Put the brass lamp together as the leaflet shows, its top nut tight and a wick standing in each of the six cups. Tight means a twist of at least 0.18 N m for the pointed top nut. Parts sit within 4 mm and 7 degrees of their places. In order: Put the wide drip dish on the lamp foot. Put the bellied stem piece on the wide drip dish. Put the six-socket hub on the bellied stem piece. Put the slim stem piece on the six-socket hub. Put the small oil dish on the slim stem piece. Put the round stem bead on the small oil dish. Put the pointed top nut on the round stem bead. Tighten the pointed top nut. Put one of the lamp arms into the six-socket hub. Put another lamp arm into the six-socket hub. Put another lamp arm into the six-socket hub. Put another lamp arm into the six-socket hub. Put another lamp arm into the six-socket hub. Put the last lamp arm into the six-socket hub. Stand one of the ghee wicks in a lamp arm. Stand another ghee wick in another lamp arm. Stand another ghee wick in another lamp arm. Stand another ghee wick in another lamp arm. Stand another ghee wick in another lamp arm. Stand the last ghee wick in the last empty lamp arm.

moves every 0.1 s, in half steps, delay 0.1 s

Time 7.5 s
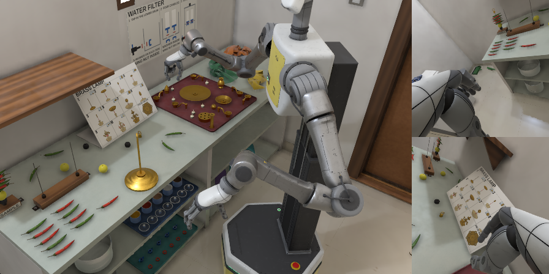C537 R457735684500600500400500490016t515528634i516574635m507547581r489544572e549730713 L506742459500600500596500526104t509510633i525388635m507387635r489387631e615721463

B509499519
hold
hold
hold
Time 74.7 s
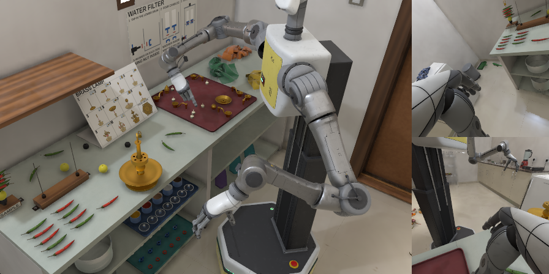C537 R491755674549586510521499402073t509490633i516612634m507547580r489543571e526683734 L510742455500600500595500531104t509510633i525388635m507387635r489387631e617721463

R574532598500460504500
R573532596501460506500
R573534596499460507500
R571536597498462505500
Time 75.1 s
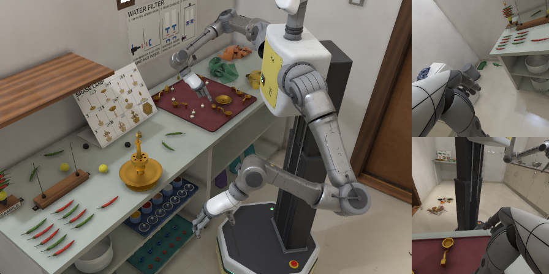C537 R506762696540589522549500413073t509490633i516612634m507547580r489543571e535676739 L510742455500600500595500531104t509510633i525388635m507387635r489387631e617721464

R571536597498462505500
R573538596498462505500
R573540596496462506500
R570542595496462506500
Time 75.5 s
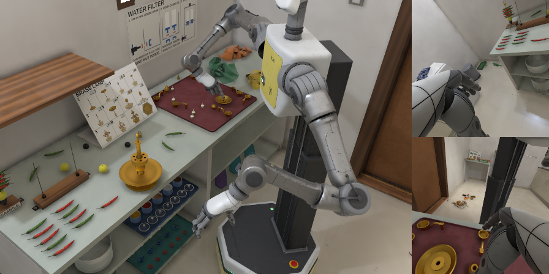C537 R521770717529591529571500429073t509490633i516612634m507547580r489543571e544670743 L510742455500600500595500531104t509510633i525388635m507387635r489387631e617721464

R564548585498466505500
R553554568500472504500
R532550540499482503500
R514542516
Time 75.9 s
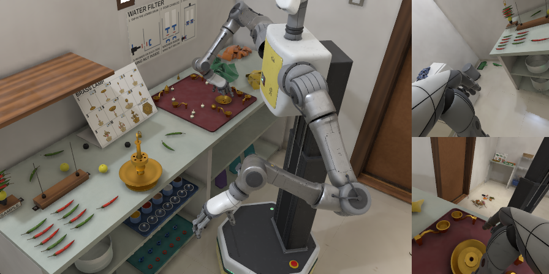C537 R533781734519593532585501447073t509490633i516612634m507547580r489543571e551669744 L510742455500600500595500531104t509510633i525388635m507387635r489387631e617721463

R506524504
hold
R502500499501498502500
hold
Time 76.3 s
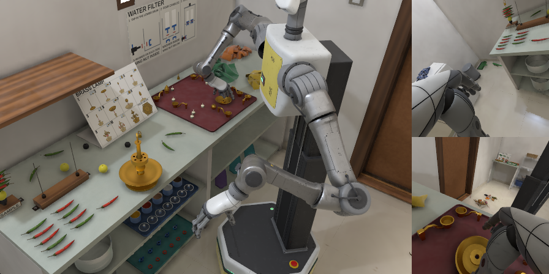C537 R533786735518593532586501449073t509490633i516612634m507547580r489543571e552673744 L510742455500600500595500531104t509510633i525388635m507387635r489387631e617721463

hold
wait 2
R502498499
R503498497
hold
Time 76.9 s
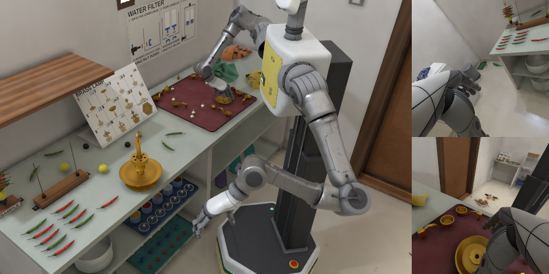C537 R533786735518593532586501449073t509490633i516612634m507547580r489543571e552673744 L510742455500600500595500531104t509510633i525388635m507387635r489387631e617721463

R502498499
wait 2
R500512500
R500526500
R502530499
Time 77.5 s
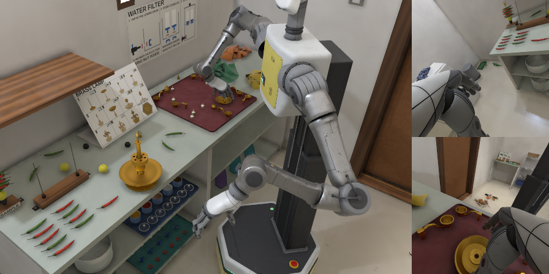C537 R533787735518593532586501449073t509490633i516612634m507547580r489543571e552674744 L510742455500600500595500531104t509510633i525388635m507387635r489387631e617721463

R502524499
R500512500
hold
hold
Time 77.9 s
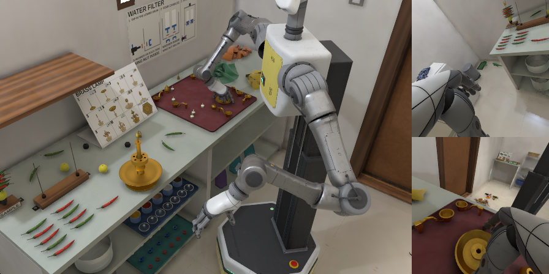C537 R533792735518593532586501449073t509490633i516612634m507547580r489543571e552680743 L510742455500600500595500531104t509510633i525388635m507387635r489387631e617721463

hold
Rt501505501i500497501
Rt501507501i500495501
Ri500495501
Rt501504500i500495500
